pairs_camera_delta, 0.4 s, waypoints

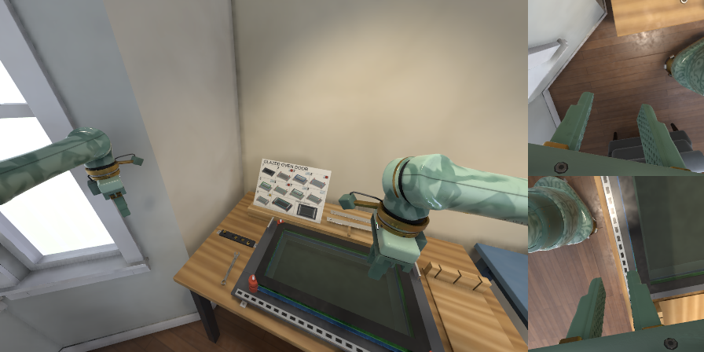R 231 189 370, -1 87 50, 39 -46 80, 24. L -443 101 556, 0 87 50, 68 37 -63, 47. Base. Head 0 30. Camera 790, 0 -87 -50

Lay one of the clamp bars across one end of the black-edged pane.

R: position x=+0 y=+0 z=+1 rotation rx=+0.0 ry=+0.2 rz=-0.1 | L: position x=+0 y=+0 z=+0 rotation rx=+0.6 ry=-0.2 rz=-0.5 grip=+1 | base forward=+3 left=-2 turn_left=-0.6
